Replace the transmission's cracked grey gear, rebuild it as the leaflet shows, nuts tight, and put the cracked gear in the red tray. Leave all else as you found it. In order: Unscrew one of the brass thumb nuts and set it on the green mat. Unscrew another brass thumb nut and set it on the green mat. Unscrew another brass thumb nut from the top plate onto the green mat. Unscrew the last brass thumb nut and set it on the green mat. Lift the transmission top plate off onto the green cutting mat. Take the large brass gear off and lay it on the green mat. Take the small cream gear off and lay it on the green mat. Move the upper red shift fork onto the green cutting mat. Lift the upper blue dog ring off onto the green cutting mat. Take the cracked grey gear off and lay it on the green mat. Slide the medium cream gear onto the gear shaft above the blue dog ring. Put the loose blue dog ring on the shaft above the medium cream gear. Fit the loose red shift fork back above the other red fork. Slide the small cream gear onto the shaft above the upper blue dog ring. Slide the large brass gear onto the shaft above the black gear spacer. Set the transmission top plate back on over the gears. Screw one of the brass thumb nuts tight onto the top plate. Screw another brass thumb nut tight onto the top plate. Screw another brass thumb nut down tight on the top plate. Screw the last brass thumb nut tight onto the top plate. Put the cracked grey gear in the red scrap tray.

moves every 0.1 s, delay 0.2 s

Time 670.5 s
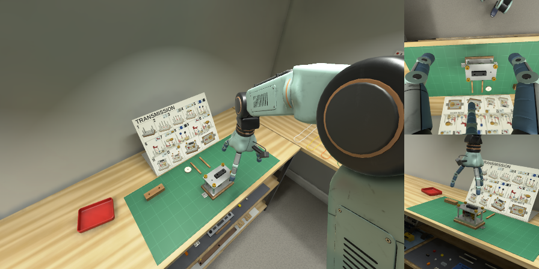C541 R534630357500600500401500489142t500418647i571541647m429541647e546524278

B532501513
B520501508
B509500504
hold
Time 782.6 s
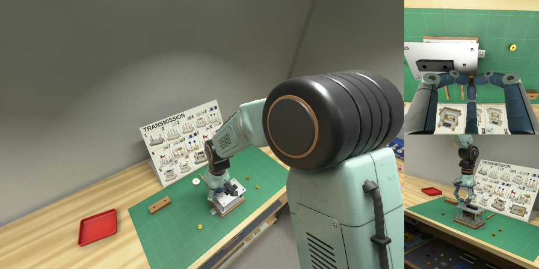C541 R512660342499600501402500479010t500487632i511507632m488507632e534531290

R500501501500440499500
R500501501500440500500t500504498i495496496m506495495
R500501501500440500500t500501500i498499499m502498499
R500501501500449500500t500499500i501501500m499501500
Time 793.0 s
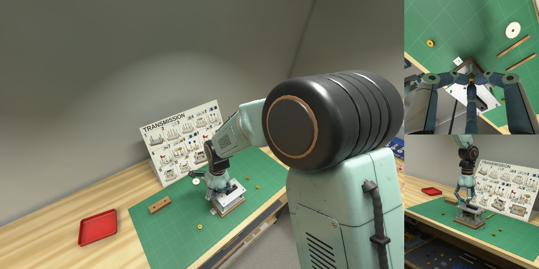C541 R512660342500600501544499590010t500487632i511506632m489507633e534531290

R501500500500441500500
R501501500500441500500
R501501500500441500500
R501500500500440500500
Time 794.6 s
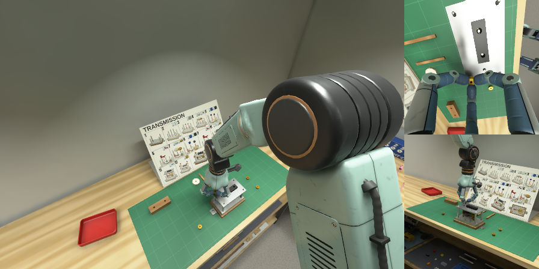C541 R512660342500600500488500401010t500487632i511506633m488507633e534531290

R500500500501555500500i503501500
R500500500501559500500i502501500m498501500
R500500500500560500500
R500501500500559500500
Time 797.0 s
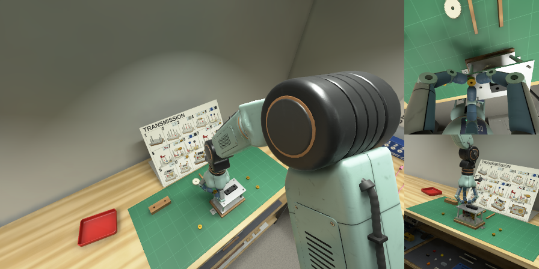C541 R512661342500600500599500483020t500482632i515509633m484509633e534531290

R500500500500535500500t500499500i496498500
R500500500500512500500t500502498i497499498m503498498
Rt500504497i495498496m505497496
Rt500506496i493497494m507495494
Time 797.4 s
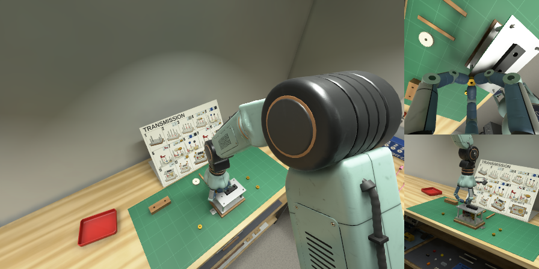C541 R512661342500600501560501420013t500485633i512507633m488507633e534531290

R500500500500496500500
R500500500500475500500i494497496
R500500500500452500500
R500500500500442499500m507496495
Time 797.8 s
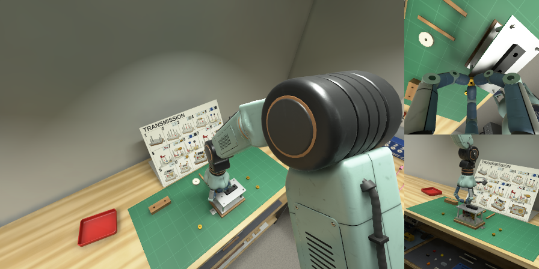C541 R512661342500600501565501424010t500487632i511506632m488507632e534531290

R500500499500441499500t500505497i494496496m508496495
R500500499499440500500
R500500500499441500500
R500500500500440500500
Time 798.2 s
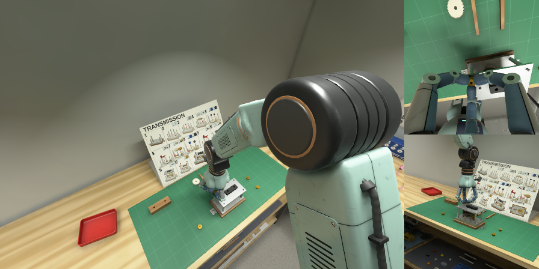C541 R512661342500600501599500489010t500487632i511506632m488506632e534531290

R500500500500440500500
R501499500500441500500
R501499500500441500500
R501500500500440500500
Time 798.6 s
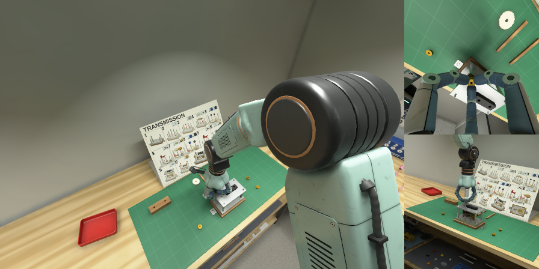C541 R512661342500600501571500570010t500487632i511506632m488507632e534531290

R501500500500440500500
R501499500500440500500
R501499500500441500500
R501500500500441499500
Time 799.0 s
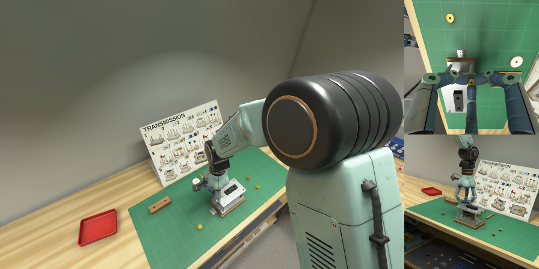C541 R512661342499600501478499598010t500487632i512506632m489507632e534531290

R501500500500441499500
R500499500500441500500
R500499501500441500500
R500499501500440500500
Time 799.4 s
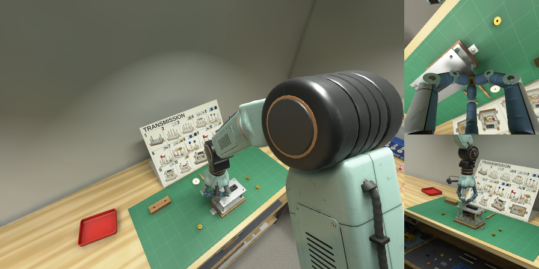C541 R512660342500600501410499544010t500487632i511506632m489507632e534531290

R500500500500441499500
R500500500500440499500
R500500500499441500500i492497495m507494495
R500500500499440500500
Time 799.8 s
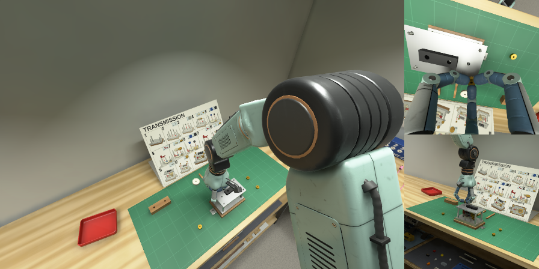C541 R512660342500600501409500458010t500487632i512506632m489507632e534531290

R500500500500441500500
R500499500501441500500
R500499500500444500500
R500500500500465500500
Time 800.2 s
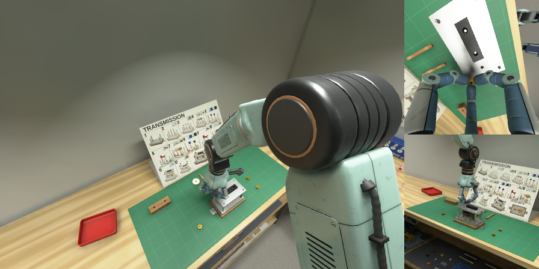C541 R512660342500600500476500403010t500487632i511506632m488506632e534531290

R500501500500488500500
R500500500
hold
R500498500
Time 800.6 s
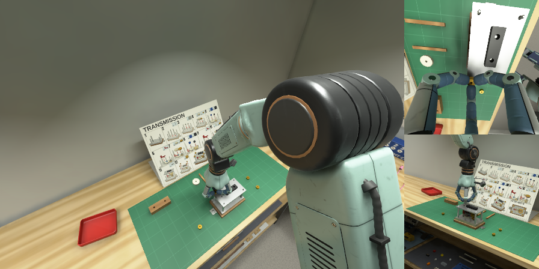C541 R512660342500600501518501402010t500487632i511506632m488506632e534531290

R500493500
R499487500500502500500
R494486497500507500500
R488489494500513500500
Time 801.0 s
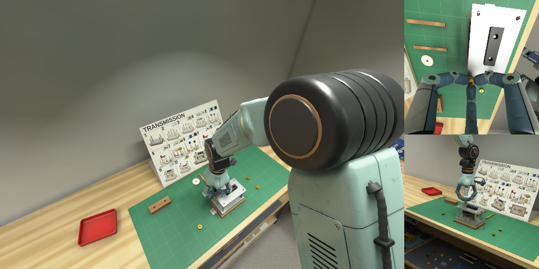C541 R512659342500600500518500402010t500487632i511506632m488506633e534530289

R481496491500515500500
R476502488500516500500i494496495m508495494
R472510486500516500500
R469518485500516500500
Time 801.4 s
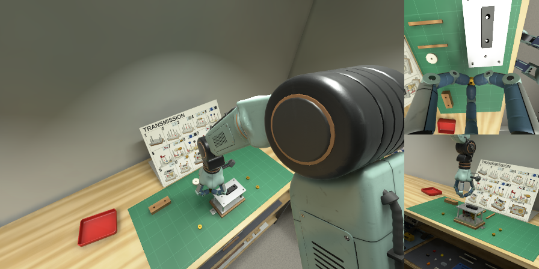C541 R506655339500600501499501400010t500487632i511506632m488506632e533528286

R470525485500515500500
R472529486500515501500
R478529489500516501500
R486528493500516501500
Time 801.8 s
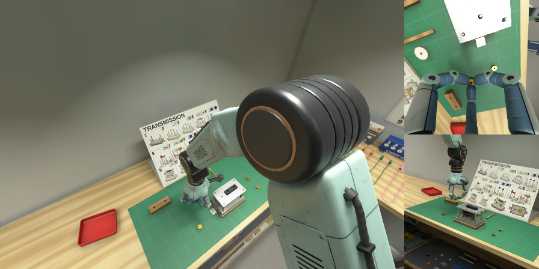C541 R493663332500600501476501403010t500487632i511506632m488506632e525532287

R494528497500516501500
R498527499500515500500
R500522500500510500500
R500514500
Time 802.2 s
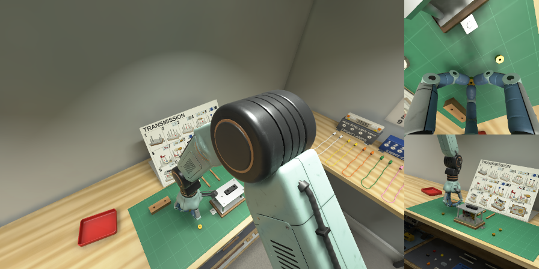C541 R488676330500600500453500412010t500487632i511506632m488506632e518539293

R500507500
R500502500
hold
hold
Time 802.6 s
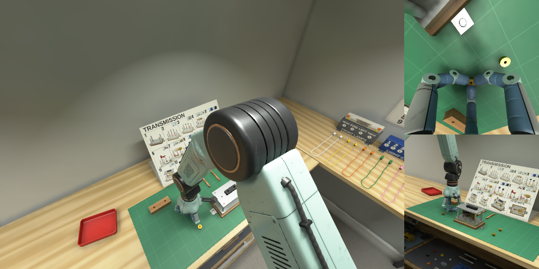C541 R488681330500600500448500415010t500487632i511506632m488506632e516543296

Rt500502499i497498498m504498497
Rt500499500i499500500m501500500
Rt500498500i502501500m498501500
Rt500497500i503502500m497502500
hold
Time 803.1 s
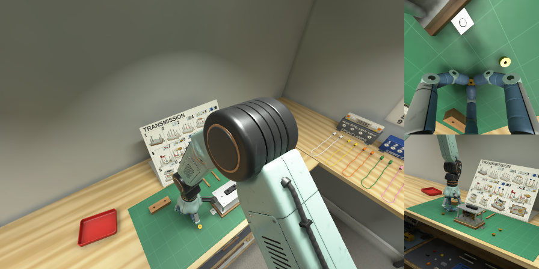C541 R488681330500600500448500415012t500486633i511506632m487507633e516543296

hold
Rt500499500i501501500
hold
Ri501501501
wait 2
R500491500
R500481500
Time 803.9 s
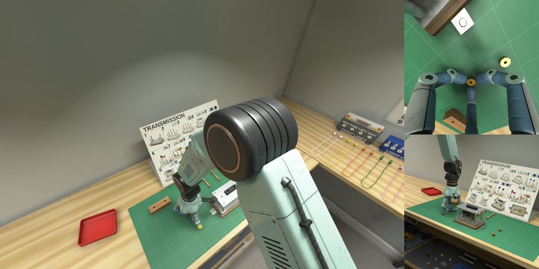C541 R488681330500600500448500415018t500483633i515508632m485508633e516543296

R501473500500502500500
R501470500500504500500t500494500i505503500m495503500
R504470501500505500500t500484501i515509503m485509503
R507470502500506500500t500481509i525514514m476515514
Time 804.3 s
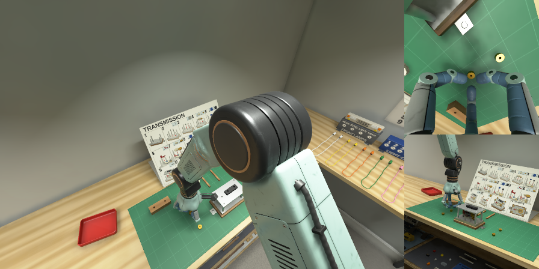C541 R488674330500600501447500415019t500483633i515509633m485508633e518539292

R511471504499506500500t500470513i531518513m469518513
R514474506499506500500t500474511
R519478508500507500500
R523483509500507499500
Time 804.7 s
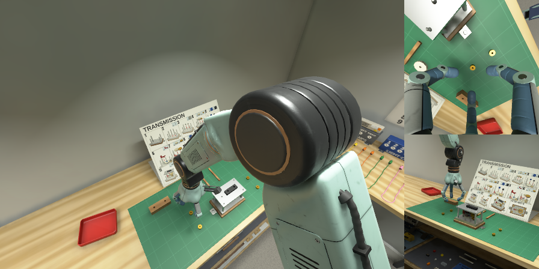C541 R491661331499600501440500420069t500461642i538522645m462522645e524531286

R527487510500506499500
R528492511500506500500t500498499
R529496511500506500500
R529498511500506500500
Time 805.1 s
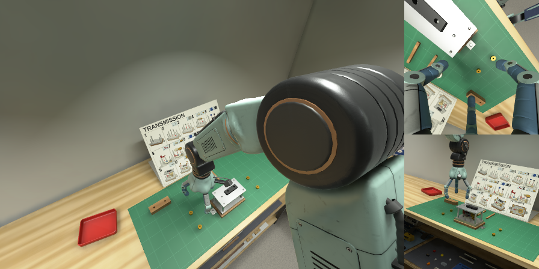C541 R499654334500600501433500426099t500443647i550529647m450529646e531527283

R529498511500507500500
R529499511500507499500
R529500511500506499500
R528500511500506500500
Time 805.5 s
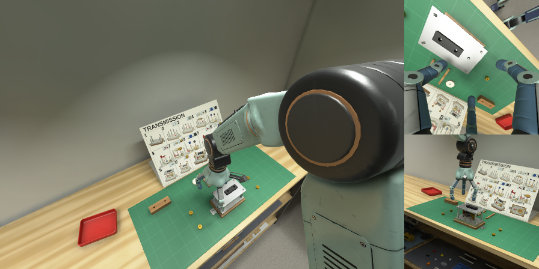C541 R511652339499600501426500432101t500442646i551529647m449529646e536526283

R526501511500505500500
R524503509500504499500
R516507506500503499500
R508509503t500497500i502501500m498502500
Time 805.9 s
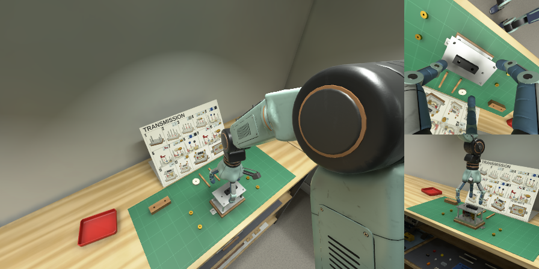C541 R525652344499600500420499440101t500442646i551529647m449529646e541527285

R503507501
Rm498501500
hold
hold
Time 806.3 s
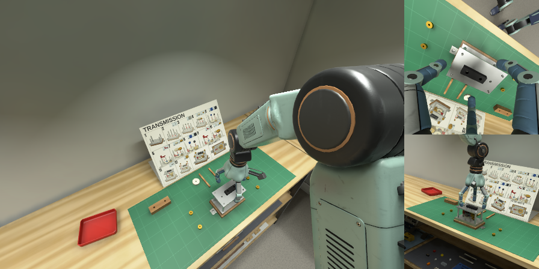C541 R530655346500600500418500442104t500440646i552530647m448530646e542528288

hold
R500507500
R500514500
R500516500
R500513500
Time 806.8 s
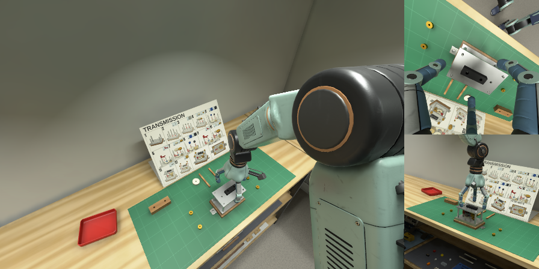C541 R530656346500600501418500442105t500439646i552530647m447530646e542529289

R500508500
hold
hold
Rt500507500i496497500m505497500
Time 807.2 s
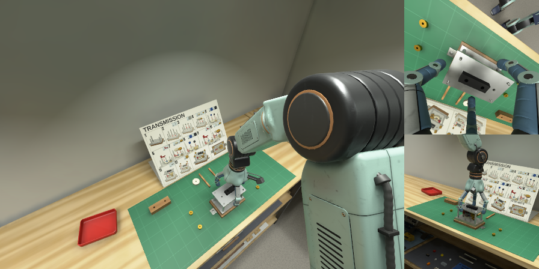C541 R530661346500600500418500442105t500439646i552530647m447530646e541531292

hold
Ri495498500m505497500
Ri495498500m505497500
Ri495498500m505497500
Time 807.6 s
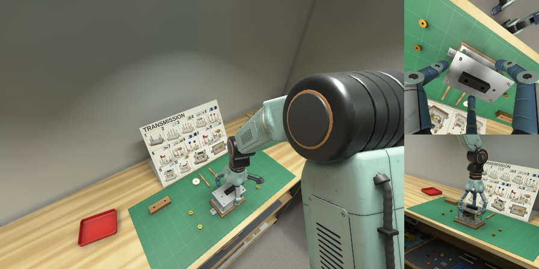C541 R530662346500600500418500442096t500445646i549528647m451528646e541531292

Rt500501500i496497500m505497500
Rt500502500i496497500m505498500
Rt500504500i496497500m501500500
Rt500500501i499500500
Rt500503500i495498500m505497500
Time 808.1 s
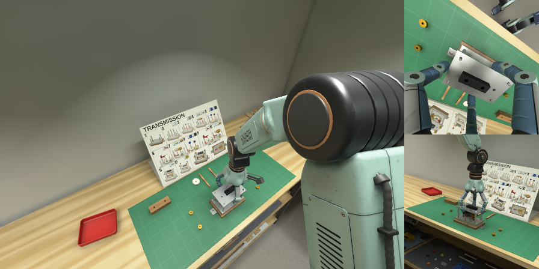C541 R530661346500600500418500442087t500447646i544525647m456525646e541531292

Rt500506500i491495499m510494499
Rt500509500i488493499m513493499
hold
Ri489495499
Rt500507499
hold
Ri488496499
hold
R501499501
R503499502
R502497502
R501496501m513496499
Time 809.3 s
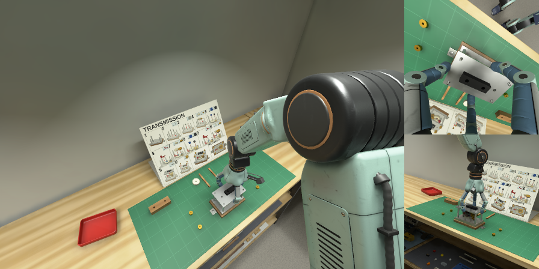C541 R530661346500600500418500442083t500449646i543524647m457523647e541531292

R500495500
R500495500t500504500i488496498
R500495500i487496498m513495498
R500495500
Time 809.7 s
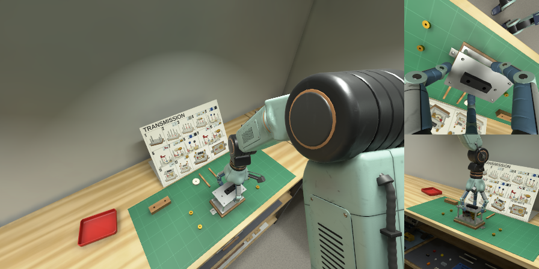C541 R531660347500600501418500442082t500451646i543524647m457524647e542531291

R500493500m513496498
R500492500i487497498
R500491500
R500492500
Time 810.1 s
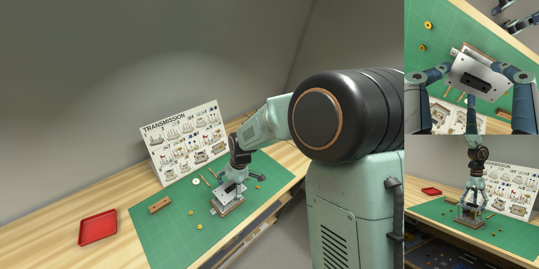C541 R531658347500600500418500442082t500451647i542524647m457524647e542530290

R500495500
Rm513497499
hold
hold
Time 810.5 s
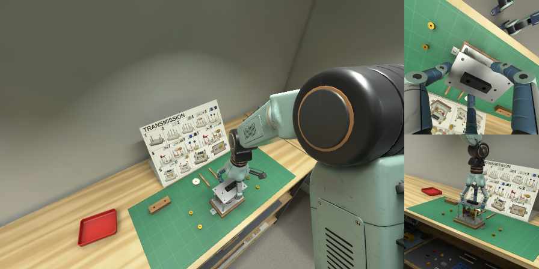C541 R531655347500600501418500442082t500451647i542524647m457524647e542528288

R497499507m514496498
R494499515
R491500521t500503500i487497499
R488500526500500501500m513497499
R486500529
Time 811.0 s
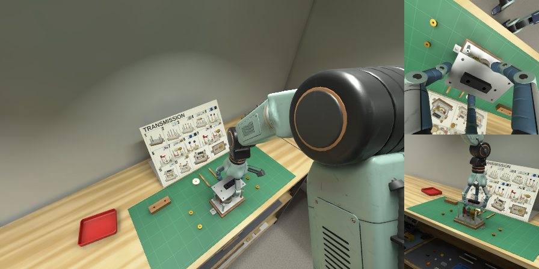C541 R529654350500600500418500442082t500451647i542524647m457524647e542530290

R485501531m514497498
R484506534
R485512534
R485517532i487497498m513497498
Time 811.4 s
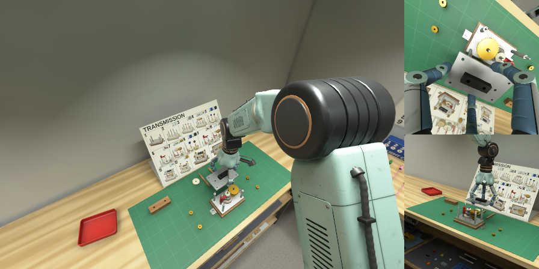C541 R524655360499600500418499442082t500451647i542525647m457525647e539536297

R487520529
R489521523
R492520517501500501500
R495521510
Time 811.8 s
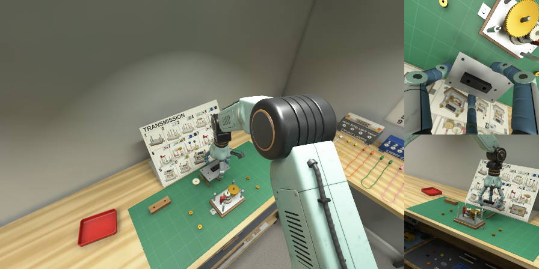C541 R517662376499600500418499442082t500451647i542525647m457525647e535549308

R498521505t500502500i487498499
R499521502
R500520500
R500516500i486497498
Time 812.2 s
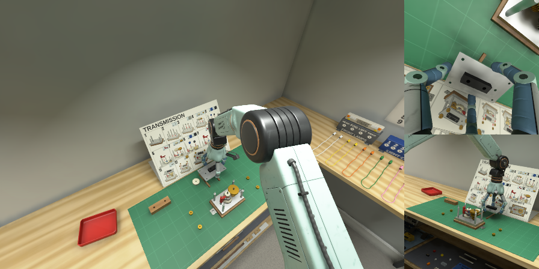C541 R515671381499600500418499442082t500451647i542525647m457525647e533557313

R501511499500500501500
R500505500
R500501500i487497498m514498498
hold
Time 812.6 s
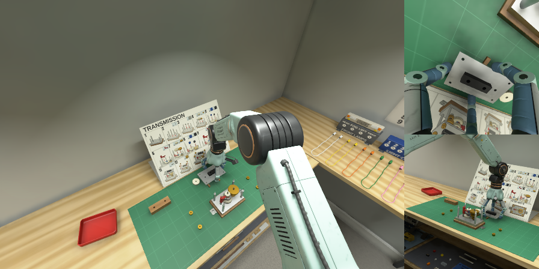C541 R515678381498600500418499442083t500451647i542525647m457525647e533561315

hold
Ri490498499m510498499
Rt500501500i497499500m503499500
Rt500499500i501500500m499500500
Rt500496500i503502500m497501500
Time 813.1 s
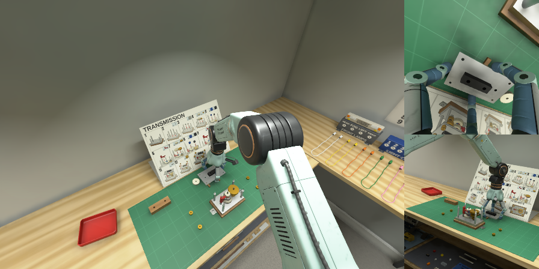C541 R515679381498600500418498442083t500451647i543525646m457525647e533562315

Rt500494500i504503500m496503500
Rt500489500i510506500m490506500
Rt500492500i508505500m492505500
Ri505503500m495503500
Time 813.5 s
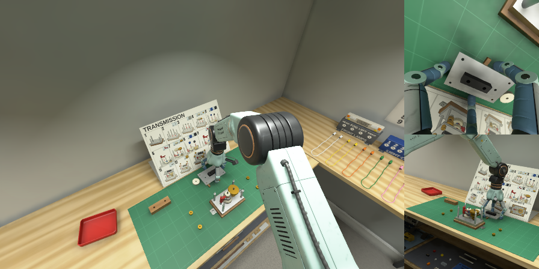C541 R515679381498600500418498442092t500446647i546527647m454527647e533562315

hold
hold
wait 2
R500490500
R500480500t500507500i495497500m504497500
